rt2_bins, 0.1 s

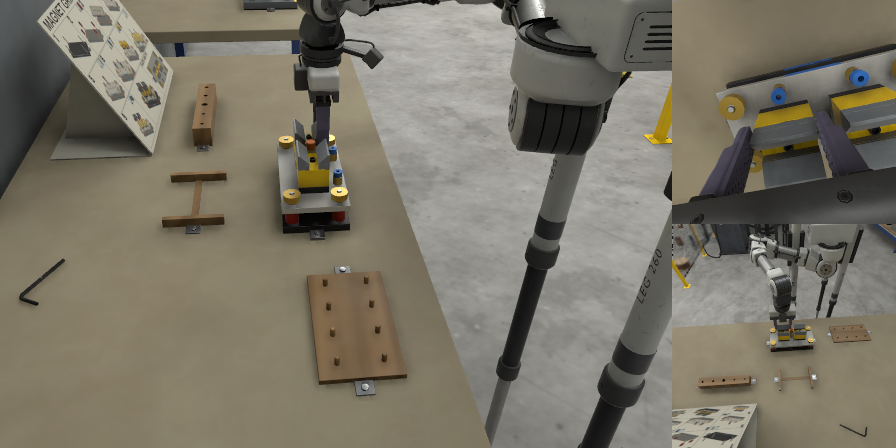R 529 -246 112, 0 0 -100, -1 100 0, 56. Base. Camera 611 727 608, -9 -81 -58, -99 10 2

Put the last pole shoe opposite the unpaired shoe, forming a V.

0 128 128 128 128 128 128 91 128 128 128
